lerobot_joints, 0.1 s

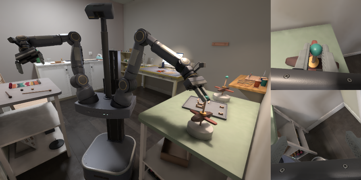R joints 25 -19 -8 104 36 83 117, 332 -291 321, 50 66 -57, 52 -75 -42, 110. L joints 63 -4 -7 104 53 26 102, 299 656 200, 63 48 -62, 61 -79 1, 21. Torso joints 434. Base. Camera 903 418 444, -92 -18 -35, -19 98 1
{"right_j1.pos": 25.4, "right_j2.pos": -18.7, "right_j3.pos": -8.5, "right_j4.pos": 103.8, "right_j5.pos": 36.5, "right_j6.pos": 83.3, "right_j7.pos": 117.2, "right_grip.pos": 100, "left_j1.pos": 62.7, "left_j2.pos": -3.7, "left_j3.pos": -6.6, "left_j4.pos": 104.0, "left_j5.pos": 53.2, "left_j6.pos": 25.9, "left_j7.pos": 102.4, "left_grip.pos": 19, "t1.pos": 434.4, "forward.pos": 0.0, "left.pos": 0.0, "turn_left.pos": 0.0}

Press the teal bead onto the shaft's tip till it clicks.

{"right_j1.pos": 25.4, "right_j2.pos": -18.7, "right_j3.pos": -8.5, "right_j4.pos": 103.8, "right_j5.pos": 36.5, "right_j6.pos": 83.3, "right_j7.pos": 117.2, "right_grip.pos": 100, "left_j1.pos": 62.7, "left_j2.pos": -3.4, "left_j3.pos": -6.5, "left_j4.pos": 103.6, "left_j5.pos": 52.8, "left_j6.pos": 25.9, "left_j7.pos": 102.9, "left_grip.pos": 17, "t1.pos": 434.3, "forward.pos": -0.1, "left.pos": 0.0, "turn_left.pos": 0.0}
